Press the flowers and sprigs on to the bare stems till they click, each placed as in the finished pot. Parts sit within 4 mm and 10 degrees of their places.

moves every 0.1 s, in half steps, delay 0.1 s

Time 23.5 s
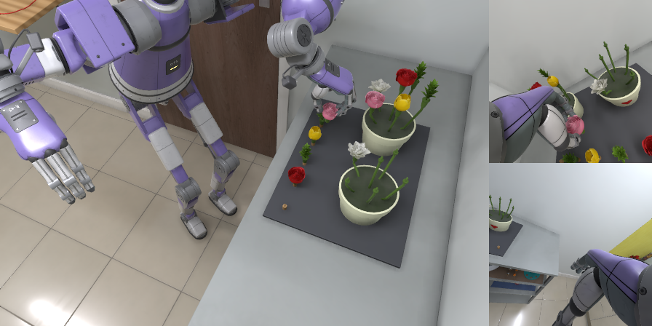C553 R415617339500600500566500425096t515488623i521606624m504606625r487607622e342609382 L537652402501599513401500511028t515475624i524432625m506433625r490457555e540592470

L509466397498518499500
L514468398498518499500
L515470397497518500500
L517476401497514500500
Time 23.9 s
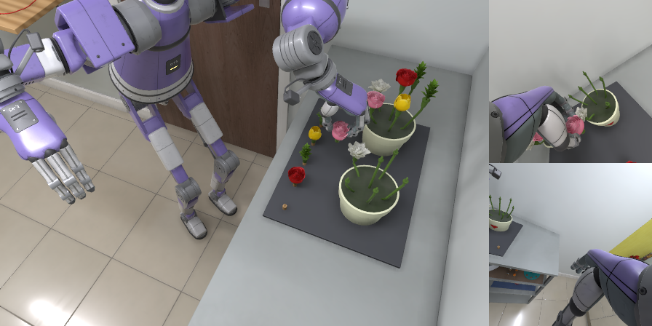C553 R415617339500600500566500425096t515488623i521606624m504606625r487607622e342609382 L539645380503599512403500524028t515475624i524432625m506433625r490457555e532592455

L516488408498512499500
L513502421498510499500
L508516451
L507524477
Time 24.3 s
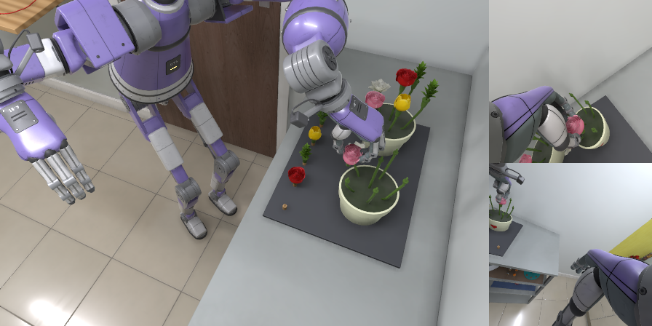C553 R415617339500600500566500425096t515488623i521606624m504606625r487607622e342609382 L542643362503599512405499532028t515475624i524432625m506433625r490457555e523596442

L505518494
hold
L500502500
hold
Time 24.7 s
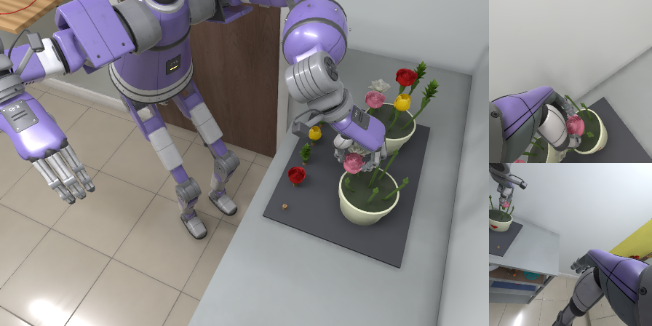C553 R415617339500600500566500425096t515488623i521606624m504606625r487607622e342609382 L542646360504599511405500532030t515477625i524431626m505432626r490457555e521598439

hold
hold
hold
L500502500t501489498i498506499m501505498
L500506500
